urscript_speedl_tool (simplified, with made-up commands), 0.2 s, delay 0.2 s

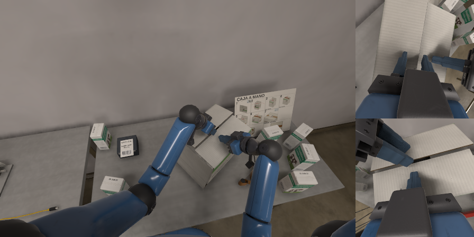R 203 649 399, -48 64 60, 78 0 63, 0. L 147 637 442, 47 83 30, 69 -13 -71, 40. Base. Head 0 52. Camera 975, 0 78 62, 100 0 0

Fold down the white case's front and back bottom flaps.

right: speedl(in_tool([-0.013, 0.023, -0.092, 0.01, -0.10, -0.12]), a=5)
right: rq_move(146)
left: speedl(in_tool([-0.013, 0.001, 0.020, 0.12, -0.03, 0.06]), a=5)
left: rq_move(146)
set_base([0.000, 0.000, 0.00])
set_head([0.00, 0.00])
